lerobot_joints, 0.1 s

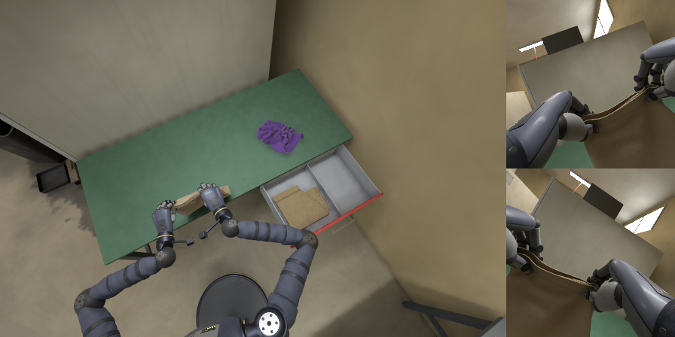R joints 60 51 -59 122 12 -57 70, 614 -140 1225, 64 23 -73, 74 8 67, 0, tips 16 45 122, 22 59 127, 4 57 126, -13 49 122, -28 52 109. L joints 70 26 -77 115 -2 -78 92, 607 -10 1215, 66 -28 -70, -74 -9 -66, 0, tips 15 -37 126, 21 -52 126, 3 -51 127, -13 -47 121, -28 -49 109. Torso joints 820. Base. Camera 273 -229 2183, 35 -15 -92, -36 -93 1
{"right_j1.pos": 59.7, "right_j2.pos": 50.5, "right_j3.pos": -58.6, "right_j4.pos": 121.8, "right_j5.pos": 11.8, "right_j6.pos": -56.5, "right_j7.pos": 70.4, "right_grip.pos": 0, "right_thumb_x.pos": 15.6, "right_thumb_y.pos": 44.9, "right_thumb_z.pos": 121.8, "right_index_x.pos": 22.1, "right_index_y.pos": 58.6, "right_index_z.pos": 126.6, "right_middle_x.pos": 4.4, "right_middle_y.pos": 56.8, "right_middle_z.pos": 125.5, "right_ring_x.pos": -12.7, "right_ring_y.pos": 49.4, "right_ring_z.pos": 121.6, "right_little_x.pos": -27.9, "right_little_y.pos": 51.8, "right_little_z.pos": 109.4, "left_j1.pos": 70.4, "left_j2.pos": 26.0, "left_j3.pos": -76.6, "left_j4.pos": 114.9, "left_j5.pos": -2.2, "left_j6.pos": -77.8, "left_j7.pos": 91.8, "left_grip.pos": 0, "left_thumb_x.pos": 15.1, "left_thumb_y.pos": -37.1, "left_thumb_z.pos": 125.8, "left_index_x.pos": 21.4, "left_index_y.pos": -52.5, "left_index_z.pos": 126.2, "left_middle_x.pos": 3.1, "left_middle_y.pos": -50.7, "left_middle_z.pos": 126.8, "left_ring_x.pos": -13.0, "left_ring_y.pos": -47.1, "left_ring_z.pos": 121.4, "left_little_x.pos": -27.9, "left_little_y.pos": -48.8, "left_little_z.pos": 109.3, "t1.pos": 819.9, "forward.pos": 0.0, "left.pos": 0.0, "turn_left.pos": 0.0}

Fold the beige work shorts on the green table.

{"right_j1.pos": 59.2, "right_j2.pos": 50.7, "right_j3.pos": -58.5, "right_j4.pos": 122.0, "right_j5.pos": 11.3, "right_j6.pos": -56.3, "right_j7.pos": 70.6, "right_grip.pos": 0, "right_thumb_x.pos": 20.8, "right_thumb_y.pos": 79.4, "right_thumb_z.pos": 100.1, "right_index_x.pos": 18.8, "right_index_y.pos": 31.2, "right_index_z.pos": 113.3, "right_middle_x.pos": 5.0, "right_middle_y.pos": 43.9, "right_middle_z.pos": 119.1, "right_ring_x.pos": -12.7, "right_ring_y.pos": 49.2, "right_ring_z.pos": 121.5, "right_little_x.pos": -28.0, "right_little_y.pos": 51.7, "right_little_z.pos": 109.4, "left_j1.pos": 70.1, "left_j2.pos": 26.1, "left_j3.pos": -76.7, "left_j4.pos": 114.9, "left_j5.pos": -2.6, "left_j6.pos": -77.6, "left_j7.pos": 92.0, "left_grip.pos": 0, "left_thumb_x.pos": 22.1, "left_thumb_y.pos": -85.4, "left_thumb_z.pos": 97.1, "left_index_x.pos": 18.3, "left_index_y.pos": -26.6, "left_index_z.pos": 113.0, "left_middle_x.pos": 5.5, "left_middle_y.pos": -35.2, "left_middle_z.pos": 118.0, "left_ring_x.pos": -12.9, "left_ring_y.pos": -47.7, "left_ring_z.pos": 121.3, "left_little_x.pos": -27.7, "left_little_y.pos": -49.5, "left_little_z.pos": 109.3, "t1.pos": 842.2, "forward.pos": 0.0, "left.pos": 0.0, "turn_left.pos": 0.0}
